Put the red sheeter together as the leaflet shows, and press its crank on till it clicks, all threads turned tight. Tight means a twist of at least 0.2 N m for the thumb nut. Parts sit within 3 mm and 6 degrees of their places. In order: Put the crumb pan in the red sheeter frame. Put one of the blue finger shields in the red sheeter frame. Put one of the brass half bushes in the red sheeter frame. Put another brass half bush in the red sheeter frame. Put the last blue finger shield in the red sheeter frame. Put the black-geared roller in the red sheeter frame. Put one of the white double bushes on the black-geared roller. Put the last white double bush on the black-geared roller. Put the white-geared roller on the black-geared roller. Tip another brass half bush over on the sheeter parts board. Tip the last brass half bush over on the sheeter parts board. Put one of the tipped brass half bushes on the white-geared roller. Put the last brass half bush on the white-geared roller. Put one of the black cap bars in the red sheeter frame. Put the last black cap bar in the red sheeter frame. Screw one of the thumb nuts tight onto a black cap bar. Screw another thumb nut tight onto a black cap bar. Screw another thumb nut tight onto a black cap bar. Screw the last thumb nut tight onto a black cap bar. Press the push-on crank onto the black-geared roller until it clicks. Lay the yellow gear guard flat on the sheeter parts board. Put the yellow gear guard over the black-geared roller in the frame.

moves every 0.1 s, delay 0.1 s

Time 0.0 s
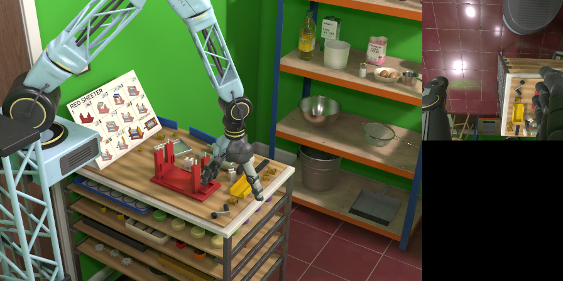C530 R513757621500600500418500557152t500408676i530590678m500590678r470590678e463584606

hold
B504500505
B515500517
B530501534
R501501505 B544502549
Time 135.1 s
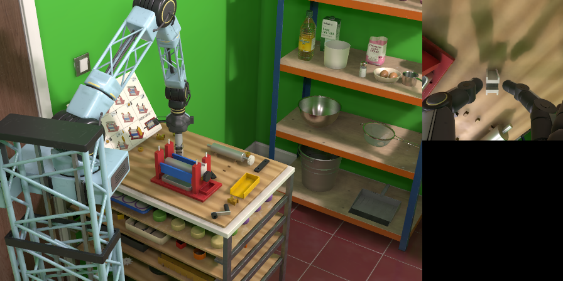C530 R460820780499600506492494599033t500471676i530625657m500528678r470625657e449649722

Rt500510500m500490500
Rt500504500m500496500
Rt500504500m500495500
Rt500502499i500499501m500495498r500499501
Rt500505498i500493506m500490496r500493506
Rt500508496m500486494
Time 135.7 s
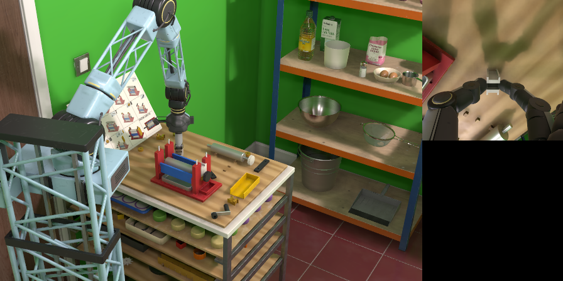C530 R460820780499600506492494599018t500479676i530625657m500520678r470625657e449649722

Ri500492506r500492506
Rt500509497i500492506m500487496r500492506
Ri500492506r500492506
Ri500492505r500492505
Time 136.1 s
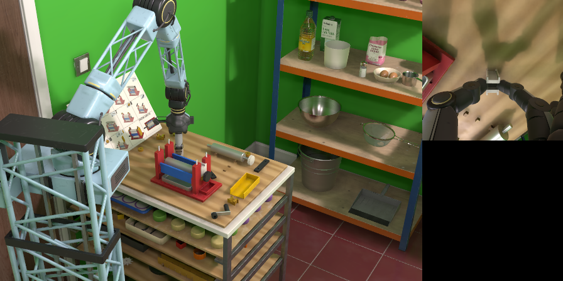C530 R460820780499600506492494599015t500479675i530616664m500518677r470616664e449649722

Ri500492505r500492505
R500496500t500505498i500492505m500493497r500492505
R500490500t500504499m500495498
R500478500i500499500r500499500
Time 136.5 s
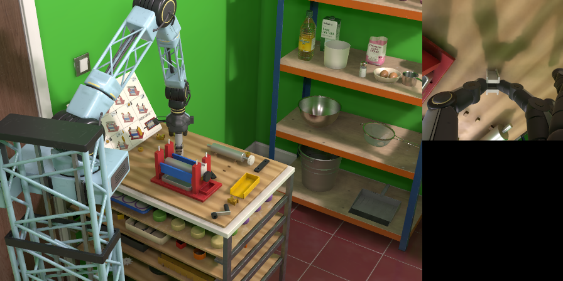C530 R460820780499600506492494600015t500479675i530606670m500518677r470606670e449648722

R500466499t500505499i500502499m500493498r500502499
R499452499500499500500t500506498i500501499m500491497r500501499
R499443497499498500500t500507498i500499501m500490497r500499501
R499437497499498500500t500508497i500496502m500489496r500496502
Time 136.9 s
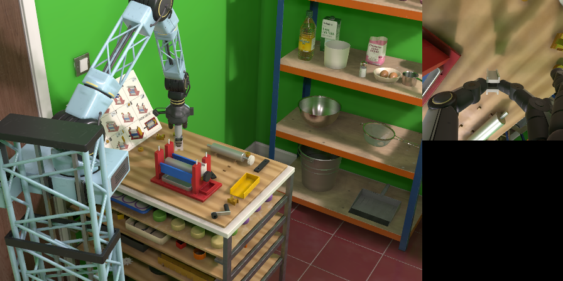C530 R460807780499600507492493599015t500480676i530605671m500518678r470605671e446640715

R499435497500498500500t500509497i500495502m500488496r500495503
R498439493500495501500i500495503m500486495r500494503
R495448484499489501500t500509497i500495502r500494503
R491463473499481501500
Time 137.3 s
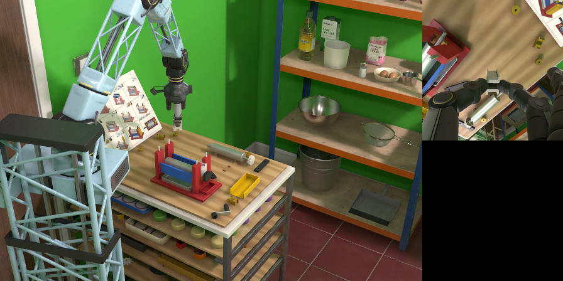C530 R460782778499600507487493599014t500480675i530600673m500518678r470600674e440625700

R487478461499472500500i500496502m500487495r500497501
R484490452500466500500
R483499447500462500500e503486461
R484509450500464501500
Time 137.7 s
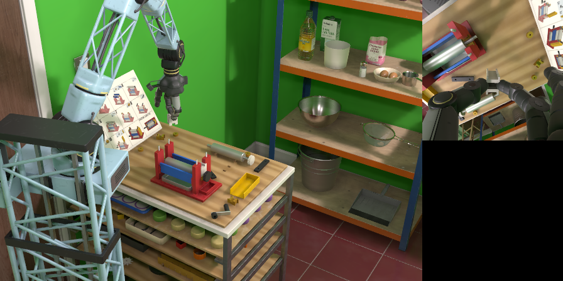C530 R455771764498600506454494589014t500480675i530596676m500518677r470596676e437616684

R486519456500469501500
R489527468500477501500i500499500r500499501
R493530480500485501500
R497524489500492501500
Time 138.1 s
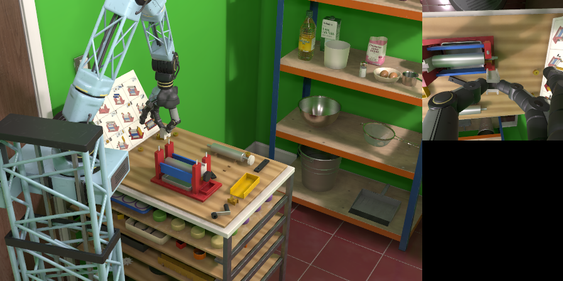C530 R450777746495600505421493561014t500480675i530595676m500518677r470595676e441614675

R499512496
hold
R499499500
hold
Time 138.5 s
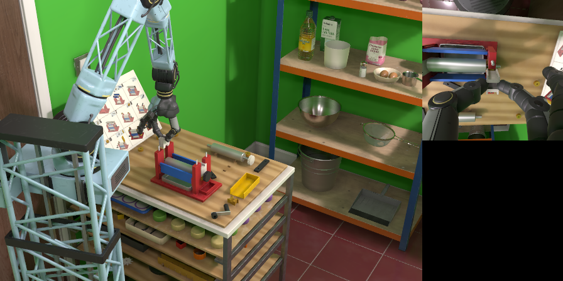C530 R449783743494600505417492555014t500480675i530594676m500518677r470595676e445617677

R500500500
R500501501499500500500
R500502501
R500504501
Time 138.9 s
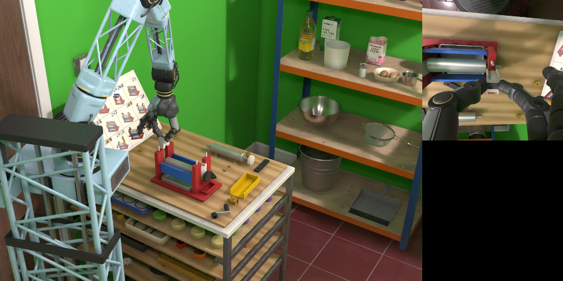C530 R449783743494600504417493555014t500480675i530594676m500518677r470595676e444617678

R500505499
R500505499
R500504500
hold
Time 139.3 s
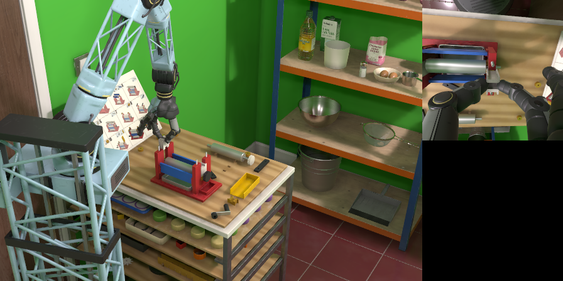C530 R449785743494600504417493555014t500480675i530594676m500518677r470595677e445618679

R500501500
hold
hold
R500505500
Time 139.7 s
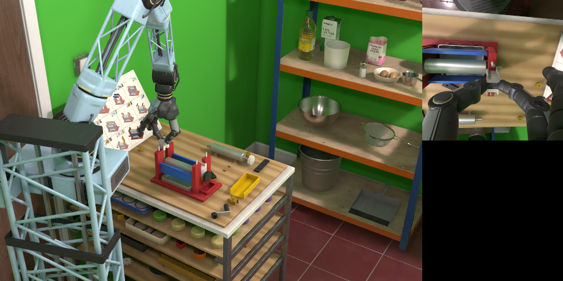C530 R449786743494600504417493555014t500480675i530594676m500518677r470595677e446619680

R500510500
R500516500
R500519500
R500522499
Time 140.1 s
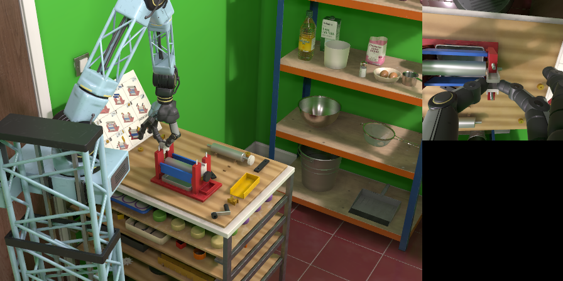C530 R449791743494600504417493555014t500480675i530594676m500518677r470595677e447620683

R500521499
R500518500
R500514500
R500508500
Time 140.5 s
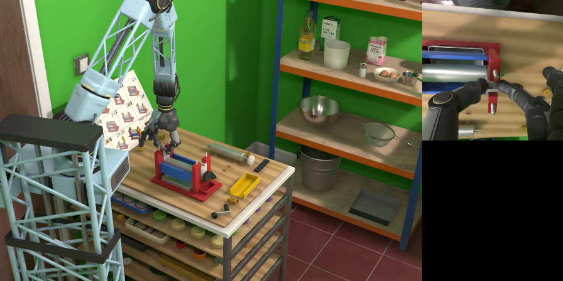C530 R449799743494600504417493555014t500480675i530594676m500518677r470595677e450625689

hold
hold
hold
hold
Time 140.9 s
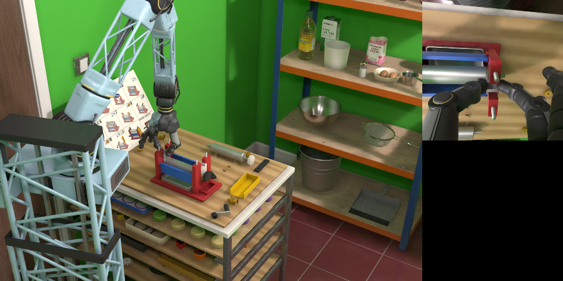C530 R449800743494600504417493555014t500480675i530594676m500518677r470595677e451626691

Rt500505498m500494498
Rt500501500m500499500
Rt500499500m500501500
hold
Rt500499500m500500499
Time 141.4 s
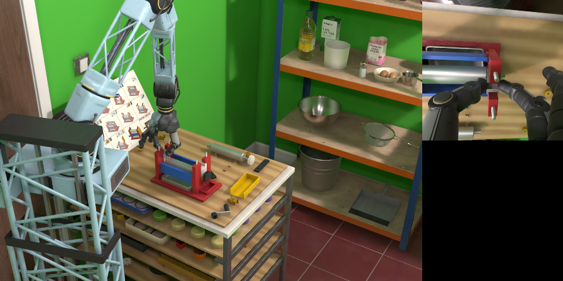C530 R449800743494600504417493555017t500479676i530594676m500520678r470595677e451626691

Rt500498500m500501500
Rt500494500i500502499m500505500r500502499
Rt500491500i500515492m500508500r500516492
Rt500494500i500520489m500506500r500522487
Ri500517490m500503500r500520487
Ri500514490r500515489
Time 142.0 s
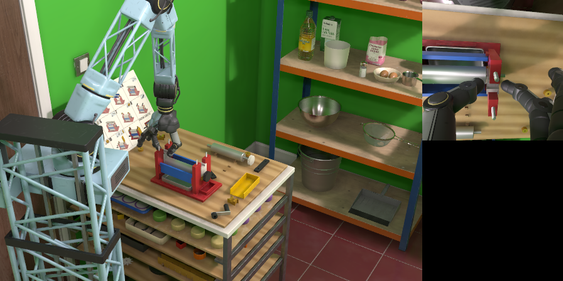C530 R449800743494600504417493555031t500472676i530606670m500526678r470608670e451626691

Ri500512491r500510492
hold
Ri500505496r500503497
hold
